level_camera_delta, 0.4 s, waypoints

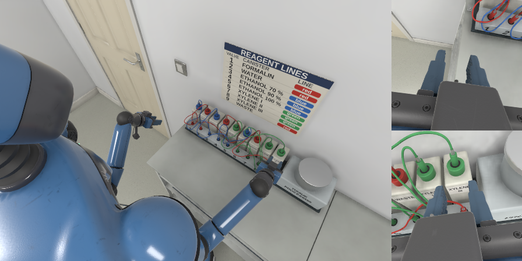R 318 869 408, 55 47 69, 78 0 -62, 34. L -270 860 674, 42 74 52, 78 0 -62, 34. Base. Camera 1065, -5 82 57, 100 6 0

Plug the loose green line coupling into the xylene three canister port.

R454493414484500512500 L500500500
